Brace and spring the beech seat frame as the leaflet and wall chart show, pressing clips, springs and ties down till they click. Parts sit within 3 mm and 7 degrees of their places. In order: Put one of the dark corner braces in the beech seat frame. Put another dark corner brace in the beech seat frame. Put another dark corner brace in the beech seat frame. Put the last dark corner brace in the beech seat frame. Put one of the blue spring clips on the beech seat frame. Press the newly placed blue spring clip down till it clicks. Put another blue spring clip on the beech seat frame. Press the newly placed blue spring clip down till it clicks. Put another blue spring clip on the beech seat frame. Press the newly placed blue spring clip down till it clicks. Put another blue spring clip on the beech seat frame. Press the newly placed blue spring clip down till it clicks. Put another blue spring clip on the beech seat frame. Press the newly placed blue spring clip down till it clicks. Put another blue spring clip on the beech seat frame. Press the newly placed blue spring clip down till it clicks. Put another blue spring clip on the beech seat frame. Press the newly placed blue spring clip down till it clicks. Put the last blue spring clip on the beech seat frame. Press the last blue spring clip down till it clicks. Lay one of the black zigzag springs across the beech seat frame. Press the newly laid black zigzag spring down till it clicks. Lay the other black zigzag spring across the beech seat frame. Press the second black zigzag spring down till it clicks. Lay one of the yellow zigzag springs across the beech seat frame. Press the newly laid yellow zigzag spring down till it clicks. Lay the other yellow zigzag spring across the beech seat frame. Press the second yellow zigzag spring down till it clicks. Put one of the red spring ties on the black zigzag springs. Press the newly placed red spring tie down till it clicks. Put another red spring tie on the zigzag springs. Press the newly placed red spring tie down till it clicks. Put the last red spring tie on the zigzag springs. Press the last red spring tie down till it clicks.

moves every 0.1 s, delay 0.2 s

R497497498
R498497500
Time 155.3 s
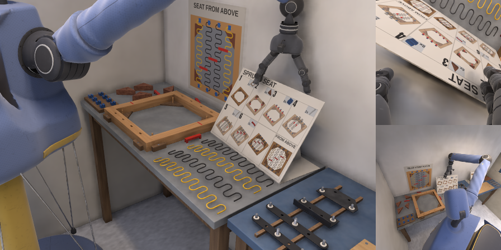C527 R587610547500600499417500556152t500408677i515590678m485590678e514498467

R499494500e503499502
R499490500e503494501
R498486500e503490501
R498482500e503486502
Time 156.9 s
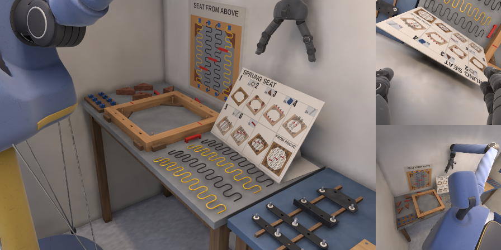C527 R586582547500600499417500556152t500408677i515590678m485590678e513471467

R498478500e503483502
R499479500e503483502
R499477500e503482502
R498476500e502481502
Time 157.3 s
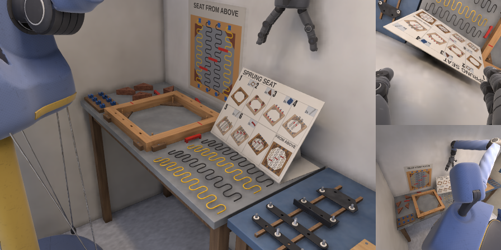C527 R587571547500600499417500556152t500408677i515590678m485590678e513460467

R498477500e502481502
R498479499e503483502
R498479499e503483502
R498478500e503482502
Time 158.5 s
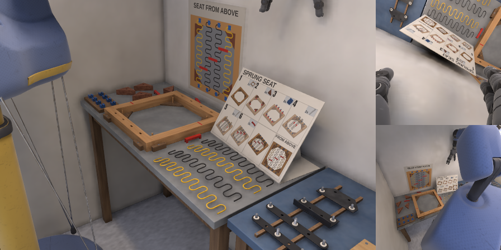C527 R587544547500600499417500556152t500408677i515590678m485590678e513432467

R498484500e504486502
R498488499e504491502
R498493499e503497502
R498496500
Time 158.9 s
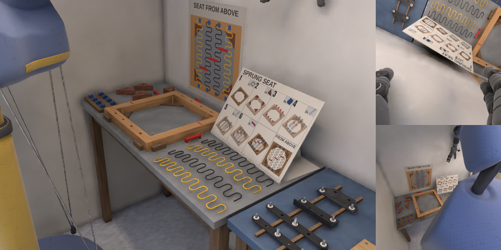C527 R586538547500600499417500556152t500408677i515590678m485590678e514425467

hold
hold
hold
B496500500
B486500500
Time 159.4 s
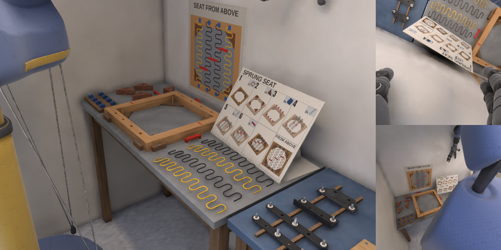C527 R587537547500600499417500556152t500408677i515590678m485590678e514425467

B474500500
B468500500
B474500500
hold
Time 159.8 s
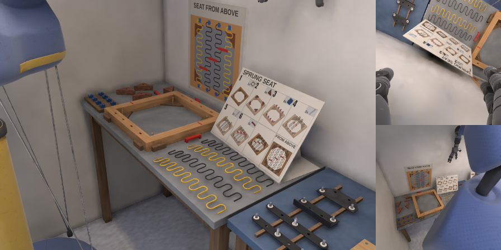C527 R581537539500600499417500555152t500408677i515590678m485590678e508425457

hold
hold
hold
hold
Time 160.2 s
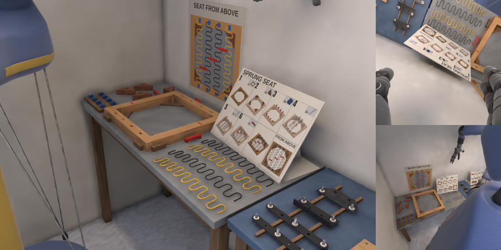C527 R580537537500600499417500556152t500408677i515590678m485590678e507425457

hold
hold
hold
hold
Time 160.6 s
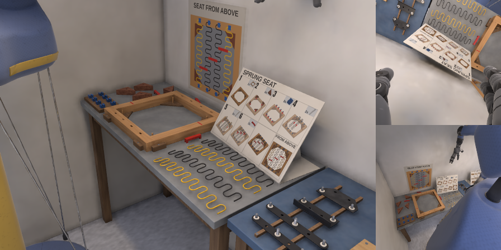C527 R579537536500600499417500556152t500408677i515590678m485590678e506425455

R499501502t500501500i500499500m500499500
R494507499t500509500i500491500m500491500
R487515495t500512500i500488500m500488500
R479526491t500511499i500489499m500489499
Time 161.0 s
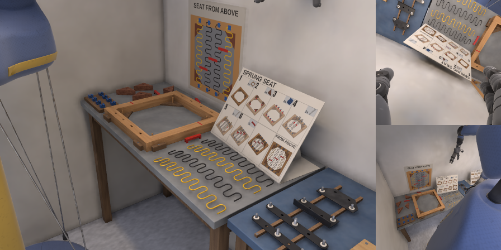C527 R579538536500600499417500556152t500409677i515589678m485589678e507425456

R472537489t500502500i500499500m500499500
R469545489t500513503i500491502m500491502
R468548490t500501500i500498500m500498500
R467549491
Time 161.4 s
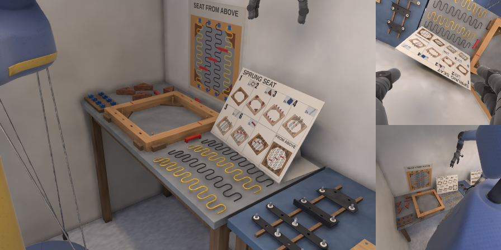C527 R570552533500600499417500556136t500420677i515579678m485579678e508432448

R467549490t500502500i500497500m500497500
R467548489t500520502i500485502m500485502
R467547489t500504500i500497500m500497500e506529485
R467548489t500493498i500506499m500506499e506527488
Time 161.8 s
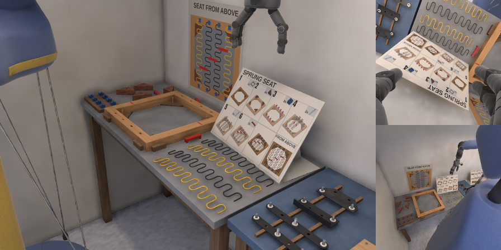C527 R557574529500600499417500556125t500426678i515573679m485573679e511445439

R467548489i500510498m500510498e506527490
R467549489e506526491
R468549489
R470545490
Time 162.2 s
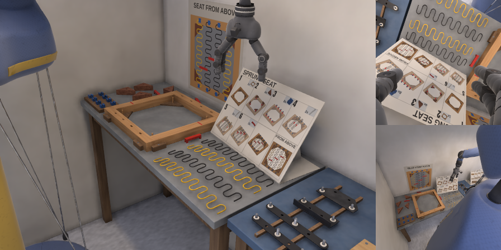C527 R543596524500600499417500556128t500424677i515574679m485574679e513456434

R471541491
R478530493
R485519496501500499500
R492508498
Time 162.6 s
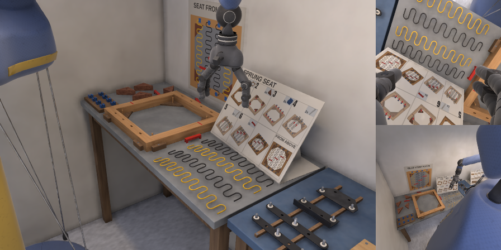C527 R530616519500600499417500556130t500423677i515575678m485575678e516469432

hold
hold
hold
hold
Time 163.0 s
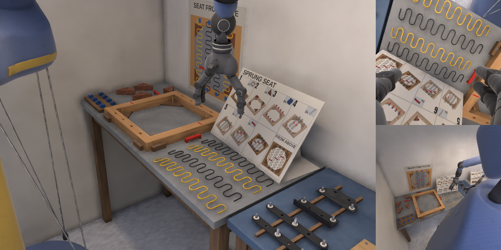C527 R529619519500600500417500555130t500423677i515575678m485575678e517470431

R498498499
R497497499
hold
hold
hold
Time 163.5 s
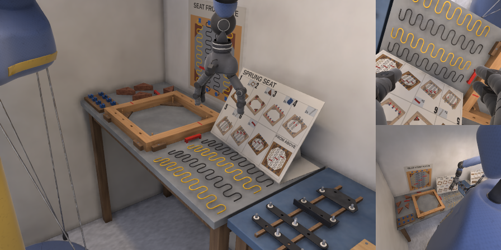C527 R528618519500600500417500556130t500423677i515575678m485575678e516469431

R494497508500498500500t500509500i500492500m500492500
R488496516500497500500t500514500i500488500m500488500
R485496522500496501500t500512500i500488500m500488500
R483496525501495501500i500488500m500488500
R483497525501495500500t500503500i500488500m500488500
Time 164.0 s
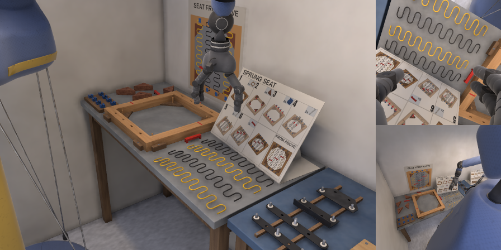C527 R526618522500600500416500554116t500431677i515569678m485569678e517473432

R485497521500495500500t500504500i500488500m500488500
R490497514t500506500i500488500m500488500
R494498508500499500500t500508500i500488500m500488500
R495498505500499500500t500509500i500488500m500488500
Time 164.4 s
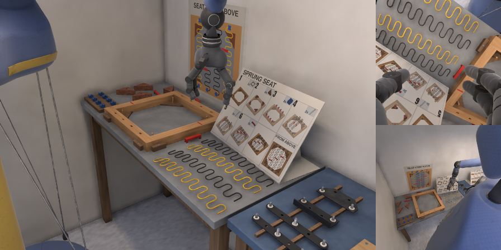C527 R520617532499600501412499547094t500438677i515554678m485554678e520493431

R495498505t500509500i500495500m500495500e498533498
R495498506500499499500t500511500i500495500m500495500e499526501
R495498506t500512500i500496500m500496500e501513504
R495498505499499500500t500501500i500498500m500498500e502505503
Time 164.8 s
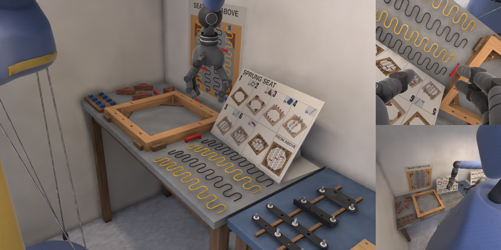C527 R518616535499600502411498545070t500449677i515541678m485541678e520512430

R495498506500498500500t500510498i500490498m500490498e502503505
R495498506t500505500i500499500m500499500e502500504
R495498506500499500500t500512498i500493499m500493499e502499503
R495498505t500500501i500503501m500503501e502497503
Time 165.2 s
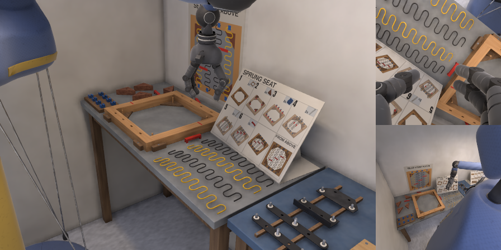C527 R517616538499600501410499543054t500459676i515535677m485535677e521515432

R495498505500499500500e502497503
R495498506e502498503
R495498506500499500500e502498503
R495498505500498500500e502496503
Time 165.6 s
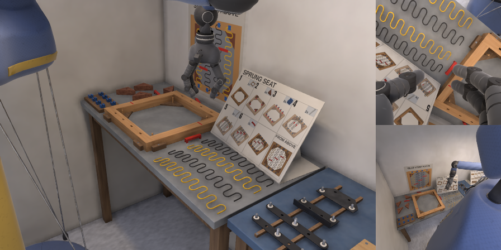C527 R515616540499600501409499542052t500462677i515536678m485536678e522516435

R495498505e502496502
R495497506500499500500e503495504
R495497506500499500500e502497503
R495497506500499500500e502496502
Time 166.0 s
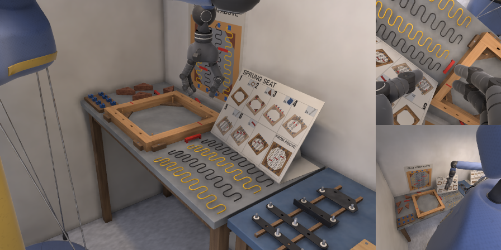C527 R514616543499600501409498540053t500461677i515537678m485537678e523516437

R494498506500499500500e502497503
R493498508500498500500e504497507
R493497509500498500500e504496507
R492496511500498500500e505494508
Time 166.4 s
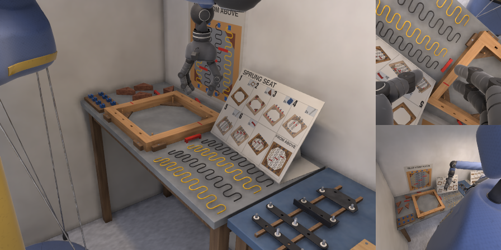C527 R512615545499600502408498539053t500461677i515537678m485537678e525516440

R492496511500498500500e504497507
R492498510500497500500e504498507
R492497509e504497507
R493496510501498500500e503497508
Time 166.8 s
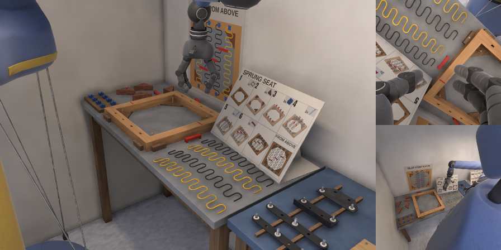C527 R510615550499600502407498536053t500461677i515537678m485537678e527515445

R493497510501498500500e502500507
R492498510500498500500e503501507
R491497510500498500500e504498510
R488496518501496500500e506498517
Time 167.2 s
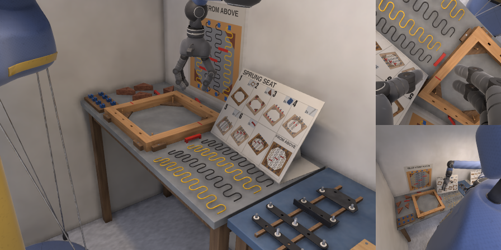C527 R507614554498600502406498533053t500461677i515537678m485537678e529515450

R482495527501494500500e509500526
R478495532501493501500e510500535
R475494539501492501500e511500543
R471493546501491500500e512499553
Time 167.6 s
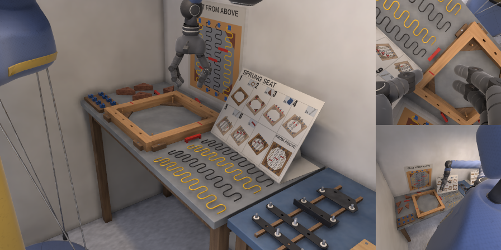C527 R502613563498600503404497526053t500461677i515537678m485537678e533515462

R467493551501490500500e511498560
R465492553502489500500e508498560
R466492552502489500500e504501560
R466492552502489500500e501501561
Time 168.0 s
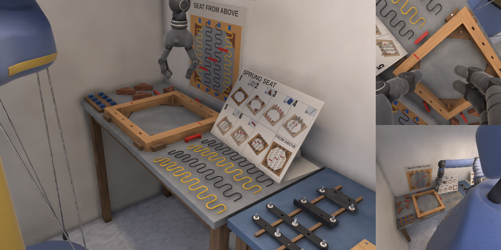C527 R490611583497600504401496513053t500461677i515537678m485537678e538514489

R466493550502489501500e498500557
R466493551502489501500e495502557
R468493550502490500500e493496556
R469493547502490500500e491491553
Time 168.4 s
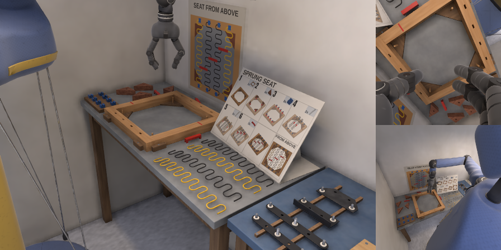C527 R476609606495600506400496496054t500461677i515537678m485537678e537514517

R470493545502490500500e490494547
R469493546502490500500e487482550
R469493547503491500500
R468492550503490500500
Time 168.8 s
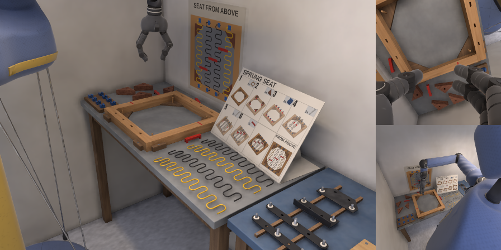C527 R463607627494600507402496480054t500461677i515537678m485537678e532509542

R468493549502490500500
R469493548502490499500
R472494542503491499500
R478495531503493500500
